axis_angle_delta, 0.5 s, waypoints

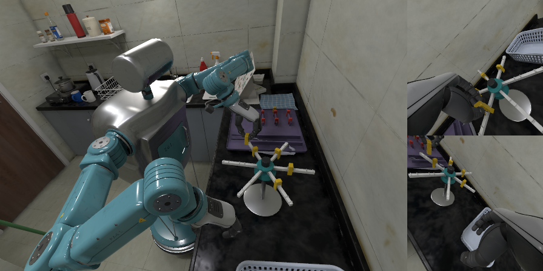R 489 -309 312, -24 -9 -97, 84 47 -26, 52, tips 15 14 124, 21 80 125, 4 80 125. L 474 49 317, 0 0 -100, -100 -9 0, 10, tips 14 -33 124, 23 -58 125, 7 -59 126. Base. Camera 620 -475 766, -42 66 -62, 89 44 -14

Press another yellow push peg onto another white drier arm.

right position: 0.0 0.0 0.0; gripper: 5.2; thumb: 0.0 0.0 0.0; index: 0.0 0.0 0.0; middle: 0.0 0.0 0.0
left position: -0.3 -5.9 -3.4; rotation: -0.03 0.05 1.00 4.9; gripper: 0.0; thumb: 0.0 -0.6 -0.2; index: 0.0 0.3 -0.1; middle: 0.0 0.3 -0.1
base: 0.0 0.0 0.0
